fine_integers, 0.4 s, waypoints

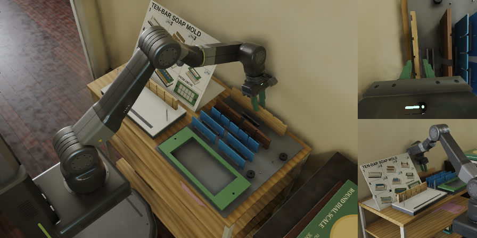R 717 -238 797, 2 -33 -95, -100 0 -2, 30. Base. Camera -101 -710 1824, 41 47 -78, 75 -66 0
71705,-23844,79684,20526,-20511,3680,2967,0,0,0

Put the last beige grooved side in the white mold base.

71730,-23868,78047,20532,-20545,3726,2967,4,0,0
